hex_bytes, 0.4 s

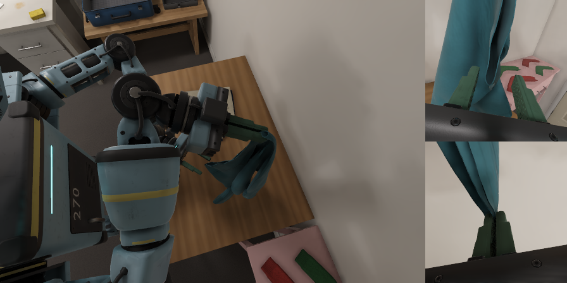R 84 326 136, 95 27 -15, 15 0 99, 3. L -31 657 160, 85 6 -52, -52 -1 -85, 45. Base. Camera 1763, 0 94 35, 100 0 0

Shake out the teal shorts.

800800800800800800F407FE7FE81F800800800F3B800800800
